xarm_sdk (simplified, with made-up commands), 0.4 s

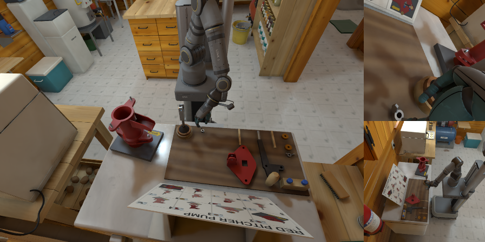R 373 66 68, 0 0 -100, 56 -83 0, 16, tips 13 19 105, 13 59 105, 5 37 63. Base. Camera 879 89 722, -61 -15 -78, -13 99 -9
arm.set_servo_cartesian([373.2, 65.6, 67.8, 179.9, 0.0, 33.8])
arm.set_gripper_position(168)
arm.move_thumb(12.6, 19.2, 104.5)
arm.move_index(13.1, 58.8, 105.2)
arm.move_middle(5.0, 36.6, 62.8)
base.move(0.0, 0.0, 0.0)

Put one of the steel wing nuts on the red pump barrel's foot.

arm.set_servo_cartesian([375.1, 66.1, 42.1, 179.9, 0.0, 27.7])
arm.set_gripper_position(172)
arm.move_thumb(13.0, 19.0, 104.2)
arm.move_index(13.0, 59.1, 105.2)
arm.move_middle(5.0, 37.2, 62.1)
base.move(0.0, -0.1, 0.0)
